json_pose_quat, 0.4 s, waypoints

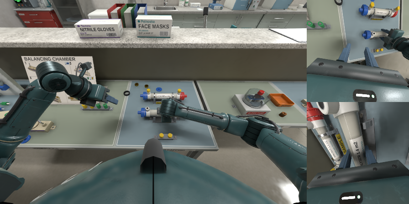R 492 -66 54, 52 -3 -85, -85 2 -52, 39. L 428 182 225, 39 -34 -86, -32 -92 21, 42. Base. Head 0 48. Camera 108 0 572, 67 0 -74, 0 -100 0
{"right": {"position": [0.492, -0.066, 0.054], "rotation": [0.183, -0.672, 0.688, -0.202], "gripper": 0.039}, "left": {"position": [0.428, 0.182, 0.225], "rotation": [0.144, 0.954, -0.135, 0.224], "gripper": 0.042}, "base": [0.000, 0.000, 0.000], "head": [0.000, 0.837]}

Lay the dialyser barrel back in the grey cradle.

{"right": {"position": [0.491, -0.065, 0.038], "rotation": [0.184, -0.672, 0.688, -0.201], "gripper": 0.029}, "head": [-0.003, 0.836]}
